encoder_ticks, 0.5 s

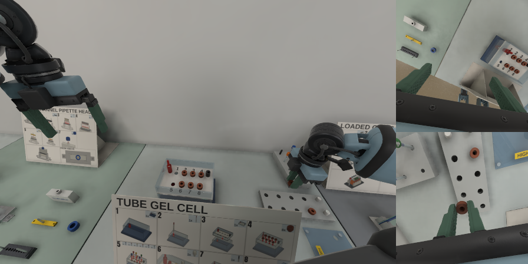R joints 103 81 -92 121 -94 85 -34, 372 -405 966, 0 0 -100, -96 28 0, 21. L joints 122 42 -74 95 -76 115 -123, 470 239 1212, 0 0 -100, 0 -100 0, 110. Torso joints 471. Base. Camera 156 -14 1405, 79 -13 -60, -17 -99 0
3222,2975,1004,3425,976,3015,1660,21,3441,2529,1208,3123,1182,3351,647,110,471,0,0,2048

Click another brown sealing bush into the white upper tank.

3288,2730,1065,3413,1055,3115,1891,0,3441,2530,1209,3124,1183,3351,647,110,471,0,0,2048
